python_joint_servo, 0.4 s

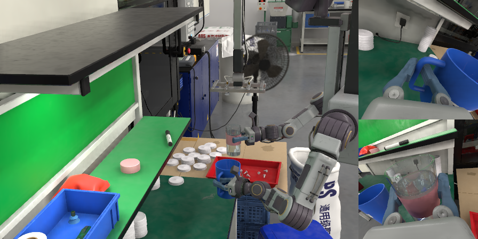R joints 64 42 77 92 -32 4 70, 519 -72 247, 73 68 0, 68 -73 0, 70. L joints 10 38 120 105 -53 21 33, 452 191 166, 100 -2 -9, -1 -99 10, 3. Torso joints 457. Base. Camera -236 1458 937, 53 -78 -33, -84 -55 -4
right.servo_j([1.124, 0.738, 1.343, 1.610, -0.551, 0.067, 1.221])
right.gripper.move(0.070)
left.servo_j([0.182, 0.656, 2.091, 1.829, -0.925, 0.361, 0.571])
left.gripper.move(0.003)
torso.move(0.457)
base.move(0.000, 0.000, 0.000)

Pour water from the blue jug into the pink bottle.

right.servo_j([1.180, 0.814, 1.282, 1.779, -0.504, -0.059, 1.198])
right.gripper.move(0.032)
left.servo_j([0.201, 0.578, 2.073, 1.521, -0.897, 0.209, 0.716])
left.gripper.move(0.000)
